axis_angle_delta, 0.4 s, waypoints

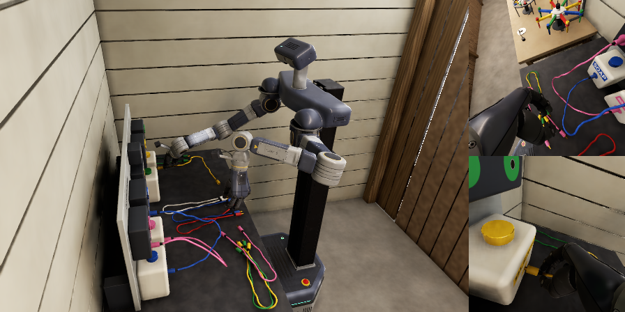R 636 -230 63, 34 -5 -94, -11 -99 1, 7, tips 16 37 123, 23 60 125, 6 60 124, -10 40 65, -21 39 59. L 444 364 256, 29 -36 -89, 12 -90 41, 24, tips 15 -27 124, 24 -66 125, 6 -66 125, -10 -40 66, -21 -39 59. Base. Camera 672 1299 1014, -22 -83 -51, -97 25 2

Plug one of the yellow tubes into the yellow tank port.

right position: 0.0 -0.1 0.0; rotation: 0.61 -0.79 -0.05 0.3; gripper: 0.0; thumb: 0.1 1.1 -0.3; index: -0.1 -0.7 -0.2; middle: 0.0 -0.6 -0.2; ring: 0.0 0.1 -0.1; little: 0.0 0.1 -0.1
left position: 0.0 0.0 0.0; rotation: 1.00 -0.03 -0.05 0.1; thumb: 0.0 -0.1 0.0; index: 0.0 0.1 0.0; middle: 0.0 0.0 0.0; ring: 0.0 0.0 0.0; little: 0.0 0.0 -0.1
